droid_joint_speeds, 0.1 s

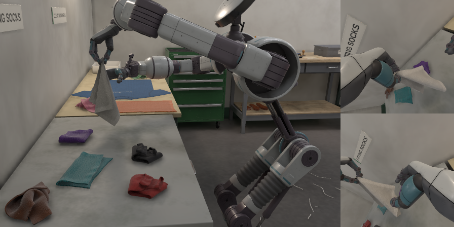R joints 42 76 -14 100 150 -40 5, 691 -381 1042, -1 98 -21, 100 1 0, 59, tips 21 18 153, 30 97 155, 6 99 155. L joints 143 0 -92 85 72 -104 72, 715 -197 1177, 0 38 -93, -100 0 0, 0, tips 22 -50 152, 29 -69 154, 6 -68 153. Torso joints 393. Base. Camera 586 1332 1394, -12 -95 -30, -99 12 1

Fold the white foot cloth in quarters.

[0.00, 0.00, 0.00, 0.00, 0.00, 0.00, 0.00, 0.50, 0.000, 0.000, 0.000, 0.000, 0.000, 0.000, 0.000, 0.000, 0.000, 0.00, 0.00, 0.00, 0.00, 0.00, 0.00, 0.00, 1.00, 0.000, 0.000, 0.000, 0.000, 0.000, 0.000, 0.000, 0.000, 0.000, 0.000, 0.000, 0.000, 0.00]
